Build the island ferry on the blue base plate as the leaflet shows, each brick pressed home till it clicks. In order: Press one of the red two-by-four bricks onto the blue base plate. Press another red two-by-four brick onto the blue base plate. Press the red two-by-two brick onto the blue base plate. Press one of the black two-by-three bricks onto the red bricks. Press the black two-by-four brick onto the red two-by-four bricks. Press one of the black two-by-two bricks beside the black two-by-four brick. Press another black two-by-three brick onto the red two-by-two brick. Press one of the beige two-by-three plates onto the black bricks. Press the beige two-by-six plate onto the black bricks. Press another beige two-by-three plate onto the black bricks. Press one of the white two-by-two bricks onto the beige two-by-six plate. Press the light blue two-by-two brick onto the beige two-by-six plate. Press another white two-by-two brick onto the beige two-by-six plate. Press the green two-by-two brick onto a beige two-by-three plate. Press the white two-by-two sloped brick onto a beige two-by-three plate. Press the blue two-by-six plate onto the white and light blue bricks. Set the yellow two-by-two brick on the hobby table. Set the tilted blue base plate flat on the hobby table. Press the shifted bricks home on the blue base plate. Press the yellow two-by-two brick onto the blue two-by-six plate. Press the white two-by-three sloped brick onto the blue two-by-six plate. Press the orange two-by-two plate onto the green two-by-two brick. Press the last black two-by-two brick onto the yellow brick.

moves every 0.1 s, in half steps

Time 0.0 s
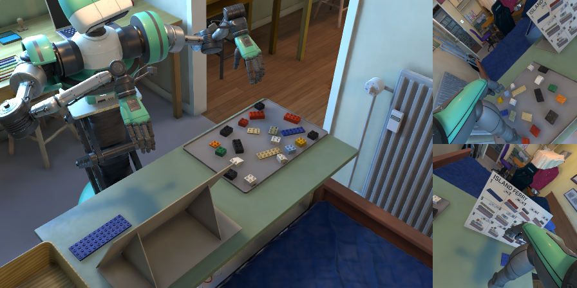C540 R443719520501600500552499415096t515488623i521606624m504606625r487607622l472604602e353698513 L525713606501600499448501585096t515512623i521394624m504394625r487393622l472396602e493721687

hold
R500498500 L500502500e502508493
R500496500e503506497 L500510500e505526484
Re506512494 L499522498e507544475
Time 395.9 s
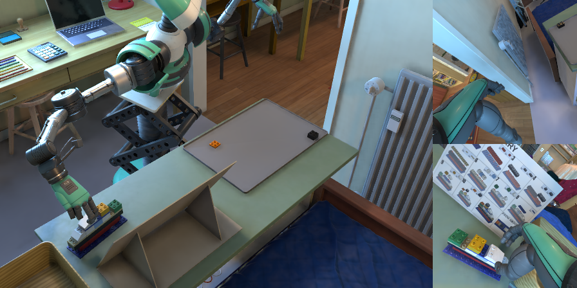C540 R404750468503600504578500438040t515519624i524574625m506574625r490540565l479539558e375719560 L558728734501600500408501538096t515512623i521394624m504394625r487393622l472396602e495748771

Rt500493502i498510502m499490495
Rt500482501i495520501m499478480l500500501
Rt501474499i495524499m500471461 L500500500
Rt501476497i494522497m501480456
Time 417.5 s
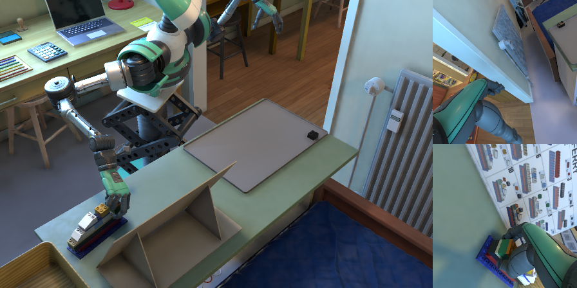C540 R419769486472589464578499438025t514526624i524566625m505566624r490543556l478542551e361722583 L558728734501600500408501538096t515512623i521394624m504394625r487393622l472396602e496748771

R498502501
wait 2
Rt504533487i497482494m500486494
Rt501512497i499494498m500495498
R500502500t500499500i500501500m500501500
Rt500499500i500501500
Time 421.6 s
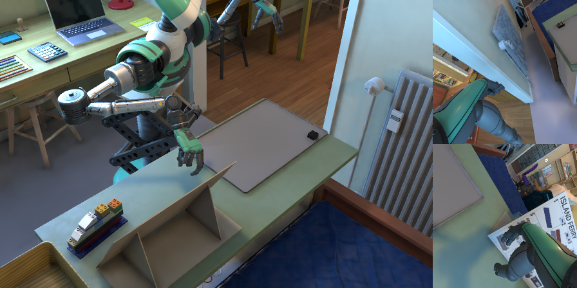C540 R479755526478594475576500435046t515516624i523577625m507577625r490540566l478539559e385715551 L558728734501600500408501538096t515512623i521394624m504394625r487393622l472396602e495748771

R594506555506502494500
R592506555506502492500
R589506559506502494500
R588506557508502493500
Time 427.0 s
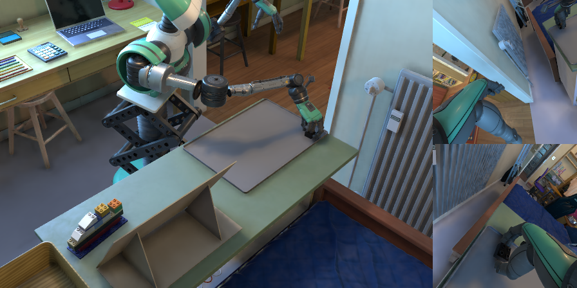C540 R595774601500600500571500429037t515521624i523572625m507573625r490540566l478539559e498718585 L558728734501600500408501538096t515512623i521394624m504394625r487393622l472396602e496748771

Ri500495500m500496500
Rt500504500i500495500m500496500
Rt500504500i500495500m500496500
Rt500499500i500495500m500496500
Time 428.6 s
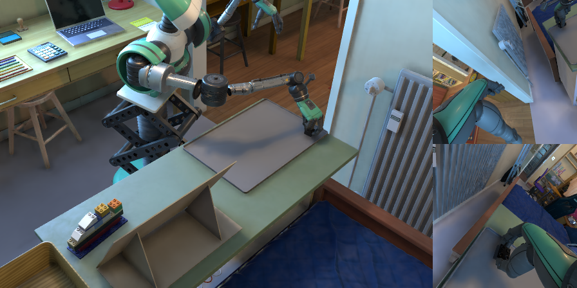C540 R594770600500600500571500429026t515526624i524566625m507568625r491541558l479541552e498716584 L558728734501600500408501538096t515512623i521394624m504394625r487393622l472396602e496748771

R461442474r499501499l500501499
R439452458
R420466445e444478406
R412478439501498502500r500501499e433482405
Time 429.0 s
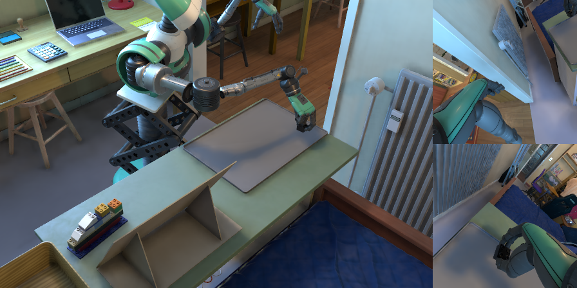C540 R583760592501600500571499429026t515526624i524566625m507568625r490542557l478542552e489712568 L558728734501600500408501538096t515512623i521394624m504394625r487393622l472396602e496748771

R410484440e425488412
R408488440e422494422
R408488438e416494430
R408488438
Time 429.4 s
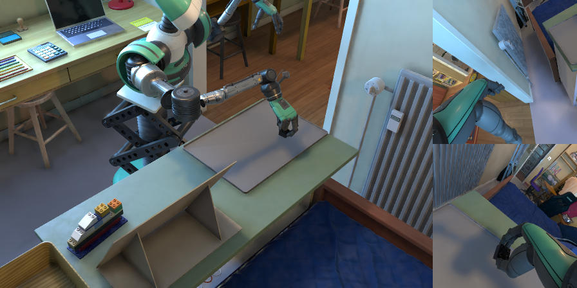C540 R563757579501600500572499430026t515526624i524566625m507567625r490542556l478542551e472710551 L558728734501600500408501538096t515512623i521394624m504394625r487393622l472396602e496748771

R408488438
R408490438501498502500
R410490440
R410490440
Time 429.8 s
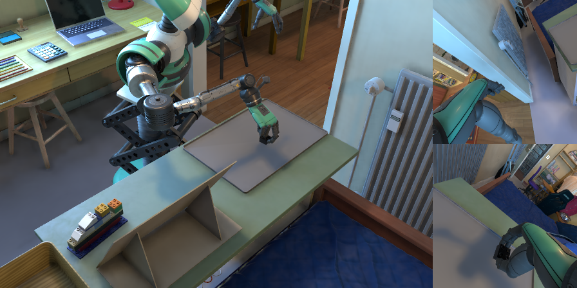C540 R544755566501600500572499431026t515526624i524566625m507567625r490542556l478542551e451710540 L558728734501600500408501538096t515512623i521394624m504394625r487393622l472396602e496748771

R408490440
R408490438
R410490438
R410490440501498502500
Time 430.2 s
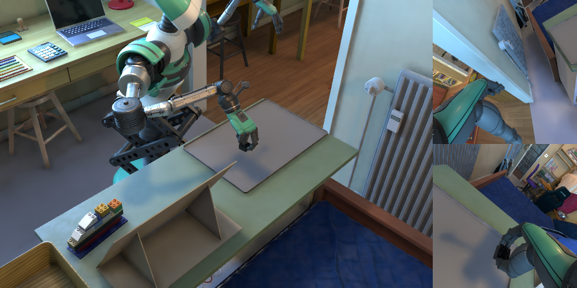C540 R524753553501600500572499431026t515526624i524566625m507567625r490542556l478542551e427711536 L558728734501600500408501538096t515512623i521394624m504394625r487393622l472396602e496748771

R411490441
R410488440
R410488440
R410488440e398510537
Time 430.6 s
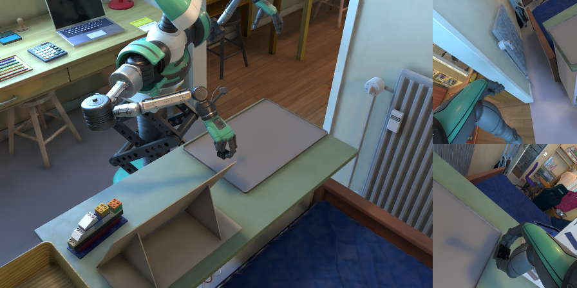C540 R505751540500600500573500431026t515526624i524566625m507567625r490542556l478542551e403711541 L558728734501600500408501538096t515512623i521394624m504394625r487393622l472396602e496748771

R411490441500498500500e406516548
R413490441e411516552
R410488440e423514555
R410488440e432512557
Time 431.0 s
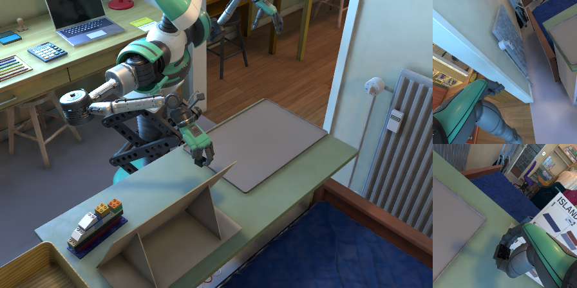C540 R485748527501600500573499432026t515526624i524566625m507567625r490542556l478542551e383715552 L558728734501600500408501538096t515512623i521394624m504394625r487393622l472396602e496748771

R410490440e443516553
R412488439
R412488439
R408494440501498502500
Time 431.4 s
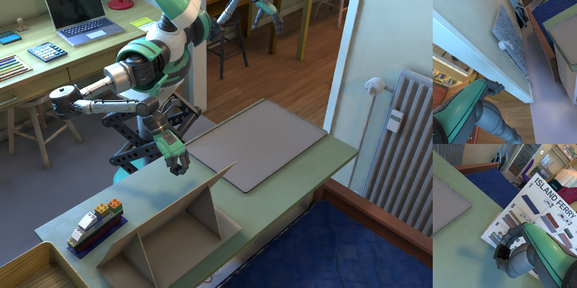C540 R466746514501600500573499432026t515526624i524566625m507567625r490542556l478542551e372717564 L558728734501600500408501538096t515512623i521394624m504394625r487393622l472396602e495748771

R410488440e477514534
R412488439e482516529
R412490439e487512521
R410486440t504532488m498484493r500501499e490504516
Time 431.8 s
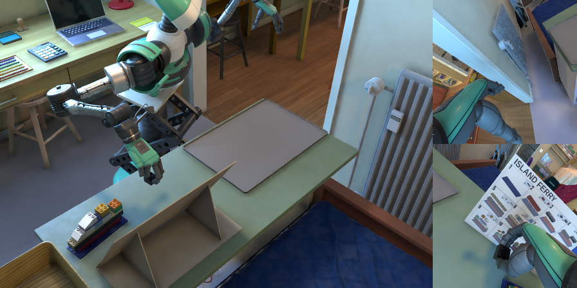C540 R447744501500600500574500433026t515526624i524566625m507567625r490542556l478542551e368720570 L558728734501600500408501538096t515512623i521394624m504394625r487393622l472396602e496748771

R410488440e496504507
R411492441e501508502
R413492441e501500498
R418496444e504496493
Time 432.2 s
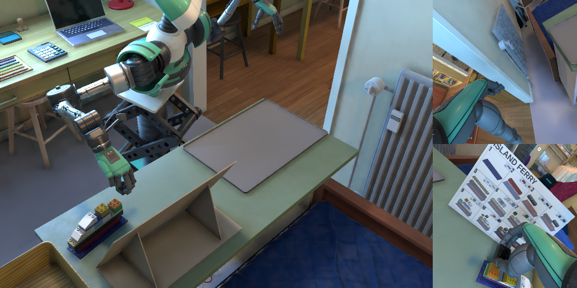C540 R427742489501600500574500433026t516526624i524566625m505567625r490543556l478542551e367721571 L558728734501600500408501538096t515512623i521394624m504394625r487393622l472396602e496748771

R426502449e507500489
R443514463e506502492
R463522474e503506497
R481524487
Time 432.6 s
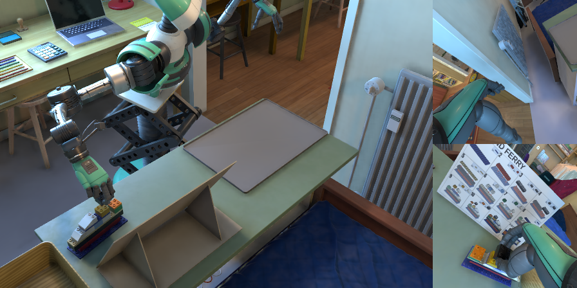C540 R415745480501600500574500433026t516526624i524566625m505567625r490543556l478542551e368721569 L558728734501600500408501538096t515512623i521394624m504394625r487393622l472396602e496748771

R493522496498500501500
R498512501
hold
hold
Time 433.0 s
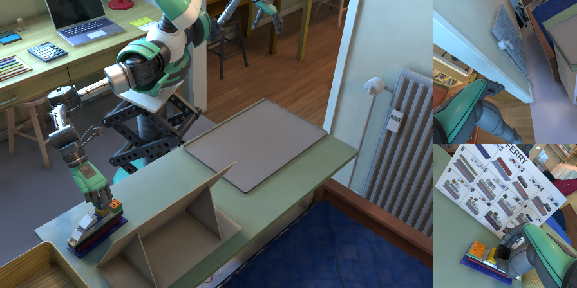C540 R414748480500600499574499433026t516526624i524566625m505567625r490543556l478542551e368722570 L558728734501600500408501538096t515512623i521394624m504394625r487393622l472396602e496748771

hold
R501506502500498500500
R499512502500496500500
R499512502500496500500
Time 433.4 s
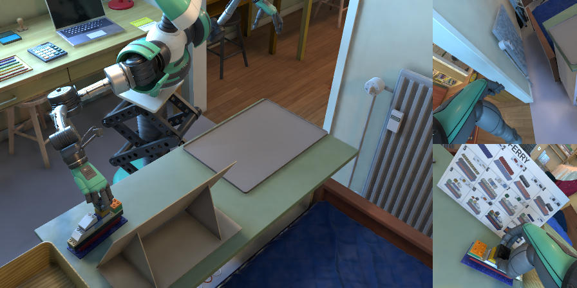C540 R414749480500600499575499434026t516526624i524566625m505567625r490543556l478542551e368723570 L558728734501600500408501538096t515512623i521394624m504394625r487393622l472396602e496748771

R500508500
R500506500
R500504500t502532488m500485494
R500504500
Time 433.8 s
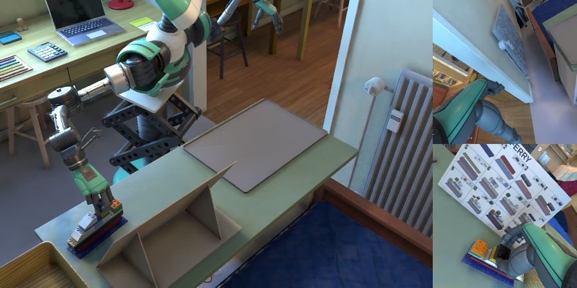C540 R414751480500600499576499435026t516526624i524566625m506567625r490543556l478542551e368723570 L558728734501600500408501538096t515512623i521394624m504394625r487393622l472396602e496748771

hold
R500502500
hold
Rt503536485i497479493m500482493
R500506500t504540482i497477491m500481492
R499512502t504541481m499480491
R499514502
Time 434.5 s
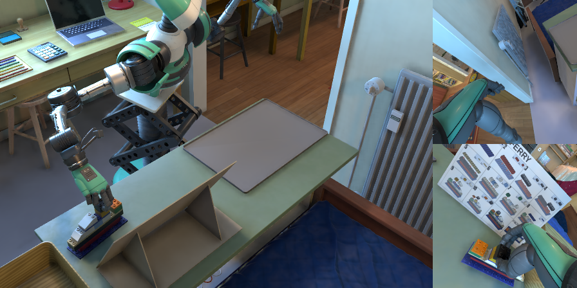C540 R414751480501600499575499434025t516526624i524566625m507567624r490543556l478542551e368723571 L558728734501600500408501538096t515512623i521394624m504394625r487393622l472396602e496748771

R498518501
R498522501
R496524501
R496526501
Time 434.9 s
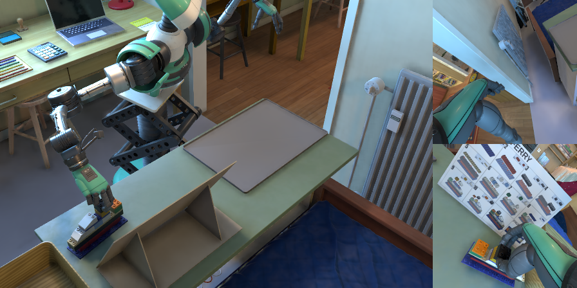C540 R414752480501600498576498434025t515526624i524566625m506567624r490543556l478542551e368724571 L558728735501600500408501538096t515512623i521394624m504394625r487393622l472396602e495748771

R496530501
R499502496502500499500
hold
R499500498500500500500
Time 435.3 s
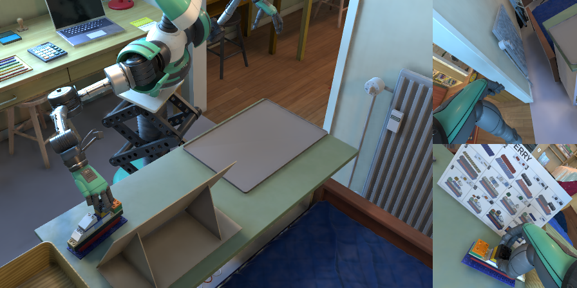C540 R414752479501600499576498434025t514526624i524565625m506566624r490543556l478542551e368724571 L558728734501600500408501538096t515512623i521394624m504394625r487393622l472396602e496748771

Rt506542480i497479492
hold
hold
hold
R498500501502500501500t504529489i497486495m500487495
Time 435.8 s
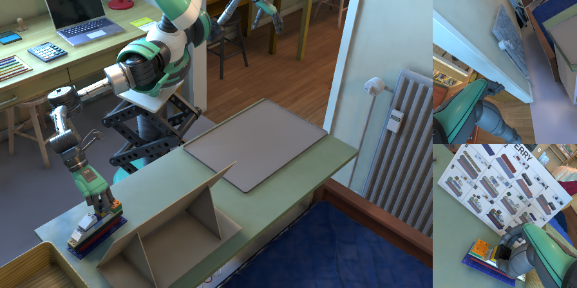C540 R414752480501600499576498435025t514526624i525565625m506567624r490543556l478542551e368724571 L558728734501600500408501538096t515512623i521394624m504394625r487393622l472396602e496748771

Rt501507498i499497499m500497499
Rt500499500i500501500m500501500
Rt500499500i500502500
Rt500499500i500502500m500502500
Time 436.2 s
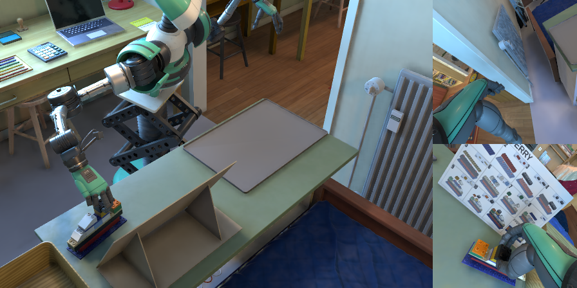C540 R414752480500600500576499435030t514523624i525567625m506568624r490543556l478542551e368723571 L558728734501600500408501538096t515512623i521394624m504394625r487393622l472396602e496748771

R501498502t500499500i500502500m500502500
Rt500494500i500506500m500507500r500499502l500499502
Rt501491500i500508500m500510501r500497503l500498504
Rt501494500i499507500m500507501r500498506l500499503
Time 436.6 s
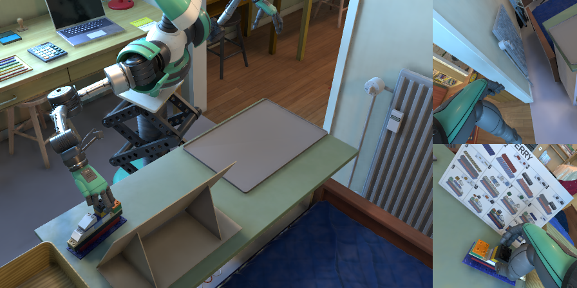C540 R414752480500600500576500435044t514517624i525574625m506576625r490541558l478540554e368723571 L558728734501600500408501538096t515512623i521394624m504394625r487393622l472396602e496748771

Rt501498500m500502500r500499504l501498503 L500500500
Rm500499500r500500503l501499504
Rr500500502l501499504
Rr500500502l500501503
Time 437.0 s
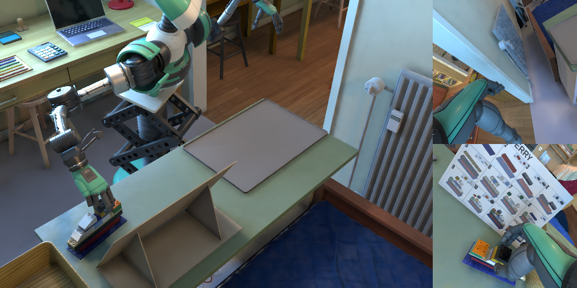C540 R414752480500600500576500434045t515516624i524576625m506577625r490540562l479539558e368723571 L558728734501600500408501538096t515512623i521394624m504394625r487393622l472396602e496748771

Rr500500502l500500502
R500492500t500496500i500505500m500504500r500500502
R499476498t500493500i500508500m500508500r500500502
R490462495r500500502
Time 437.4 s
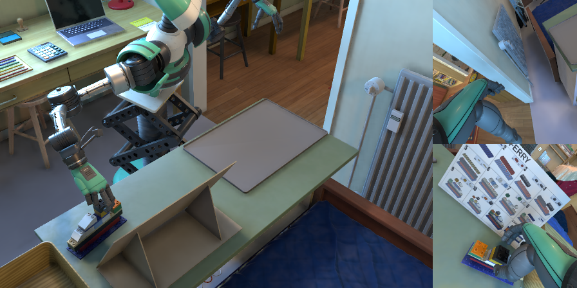C540 R413749480500600500576499434055t515512624i524582625m506582625r490540565l479539560e368723570 L558728734501600500408501538096t515512623i521394624m504394625r487393622l472396602e496748771

R468456483
R441456472
R426466464
R424478463
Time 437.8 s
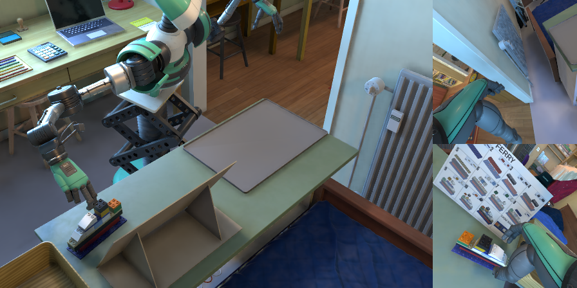C540 R401741474501600500576499435060t515509624i524584625m506584625r490540566l479539560e370719566 L558728734501600500408501538096t515512623i521394624m504394625r487393622l472396602e496748771

R434486468
R449490476
R465492481
R478494488
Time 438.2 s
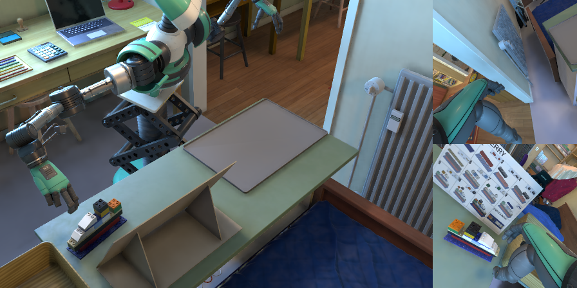C540 R391739469501600500576499435060t515509624i524584625m506584625r490540566l479539560e374716561 L558728734501600500408501538096t515512623i521394624m504394625r487393622l472396602e496748771

R490498495
hold
hold
hold
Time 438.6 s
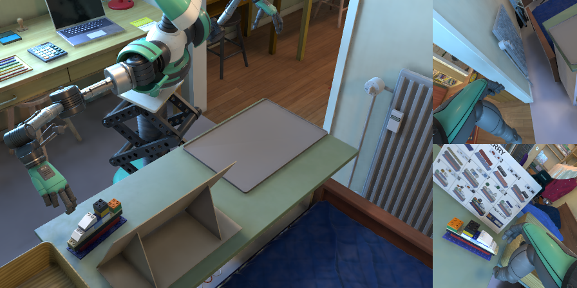C540 R390739468500600500576499435060t515509624i524584625m506584625r490540566l479539560e374715561 L558728734501600500408501538096t515512623i521394624m504394625r487393622l472396602e496748771

hold
hold
hold
hold
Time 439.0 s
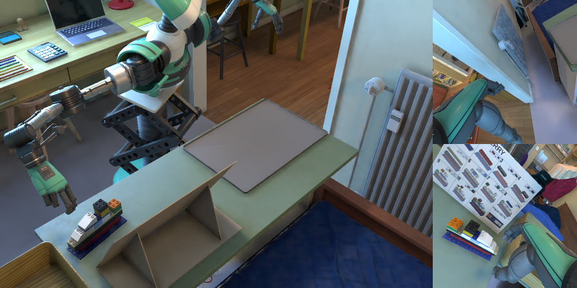C540 R390739468500600500576499435060t515509624i524584625m506584625r490540566l479539560e374715561 L558728734501600500408501538096t515512623i521394624m504394625r487393622l472396602e496748771

done
